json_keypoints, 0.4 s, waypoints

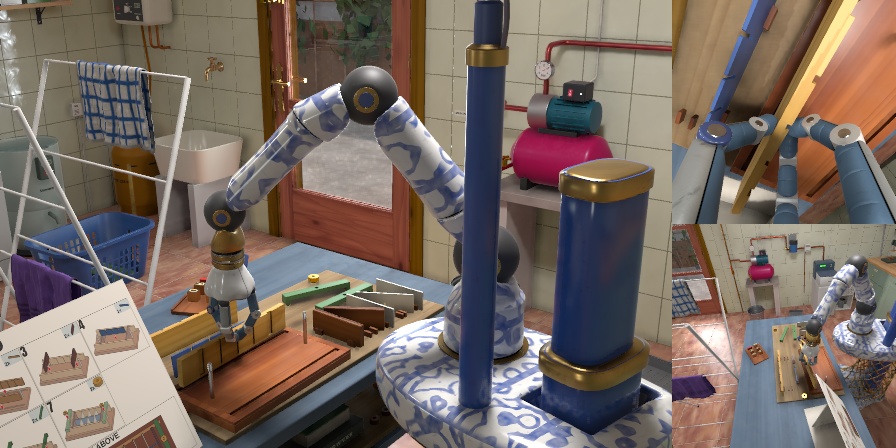R 399 313 88, 6 -2 -100, -97 -22 -5, 6, tips 0 -15 145, 8 6 143, -3 7 141. Base. Camera -812 1000 785, 75 -58 -33, -62 -78 -2
{"arm": {"points": [391.9, 315.9, 207.9, 411.2, 316.3, 88.8, 386.0, 310.6, 87.5], "thumb": [0.0, -15.3, 145.0], "index": [8.4, 5.7, 142.7], "middle": [-2.6, 6.7, 140.6]}, "base": [0.0, 0.0, 0.000]}

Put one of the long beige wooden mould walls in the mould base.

{"arm": {"points": [391.6, 317.2, 201.0, 412.6, 315.8, 82.0, 385.0, 310.8, 80.5], "thumb": [0.0, 7.3, 131.2], "index": [-8.8, -10.0, 127.6], "middle": [12.7, -7.4, 126.0]}}
